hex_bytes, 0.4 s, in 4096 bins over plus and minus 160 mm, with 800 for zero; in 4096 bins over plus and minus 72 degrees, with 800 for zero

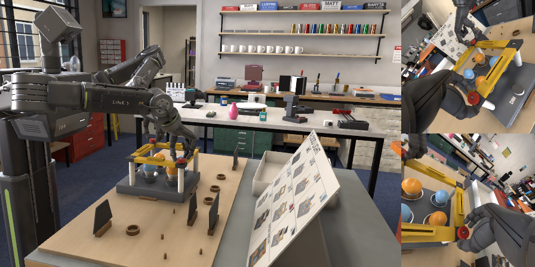R -52 311 884, -1 100 -3, 74 3 68, 33, tips 12 16 104, 20 62 105, 5 62 105, -8 33 54, -18 34 49. L -171 312 1094, -2 100 0, -84 -2 54, 33, tips 13 -17 104, 20 -62 105, 5 -62 105, -8 -34 54, -18 -33 49. Base. Camera 476, 1 26 97, 100 -3 0

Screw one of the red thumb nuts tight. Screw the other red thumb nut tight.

7F77FD82D7ED8034F89528008008008008008008008008008008008127FC80480E8037F28297FE80433B97080080080080080080080080080080080180E800800800800800800
